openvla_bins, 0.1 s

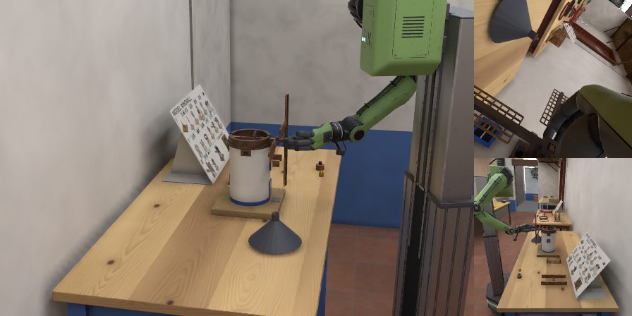R 161 -54 1974, -98 -4 20, -20 32 -93, 19, tips 14 30 124, 24 64 125, 6 64 125, -10 43 55. Base. Camera 1643, 0 -94 -34

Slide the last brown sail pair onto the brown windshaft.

125 128 128 128 127 128 11 128 128 128 128 128 128 128 128 128 128 128 128 128 128 128
